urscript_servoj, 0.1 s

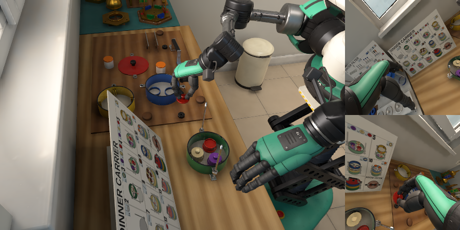R joints 107 16 -81 84 57 -106 94, 586 -22 203, 1 2 -100, 83 -55 0, 7, tips 16 35 124, 24 57 125, 6 57 125, -10 43 56, -22 41 51. L joints 95 69 -45 106 78 -98 30, 505 334 315, 0 0 -100, -100 0 0, 96, tips 15 12 123, 21 -106 124, 4 -106 125, -13 -107 122, -28 -104 102. Torso joints 200. Base. Camera 751 587 802, -14 -66 -74, -98 19 2
servoj([1.8633, 0.2706, -1.4124, 1.4677, 0.9971, -1.8484, 1.6437]) # right
rq_move(235) # right
set_thumb([0.016, 0.035, 0.124]) # right
set_index([0.024, 0.057, 0.125]) # right
set_middle([0.006, 0.057, 0.125]) # right
set_ring([-0.010, 0.043, 0.056]) # right
set_little([-0.022, 0.041, 0.051]) # right
servoj([1.6512, 1.2091, -0.7871, 1.8467, 1.3554, -1.7042, 0.5244]) # left
rq_move(0) # left
set_thumb([0.015, 0.012, 0.123]) # left
set_index([0.021, -0.106, 0.124]) # left
set_middle([0.004, -0.106, 0.125]) # left
set_ring([-0.013, -0.107, 0.122]) # left
set_little([-0.028, -0.104, 0.102]) # left
set_torso([0.200])
set_base([0.000, 0.000, 0.0000])

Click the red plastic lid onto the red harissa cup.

servoj([1.9885, 0.1844, -1.5032, 1.4906, 1.1657, -1.8928, 1.8267]) # right
rq_move(255) # right
set_thumb([0.017, 0.047, 0.120]) # right
set_index([0.023, 0.051, 0.123]) # right
set_middle([0.006, 0.052, 0.122]) # right
set_ring([-0.010, 0.044, 0.055]) # right
set_little([-0.021, 0.041, 0.051]) # right
servoj([1.6529, 1.2089, -0.7856, 1.8463, 1.3562, -1.7060, 0.5241]) # left
set_base([0.000, 0.000, -0.0001])
